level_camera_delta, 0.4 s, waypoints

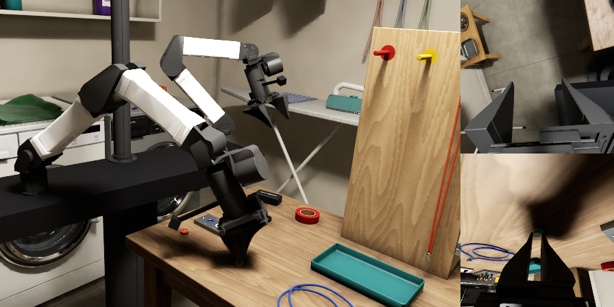R 47 471 780, 49 87 -4, 9 0 100, 14. L 180 301 1350, 40 91 -9, -76 28 -59, 75. Camera 493, 2 30 95, 100 -6 0

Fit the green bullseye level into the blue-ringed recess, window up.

R475479571500499498496
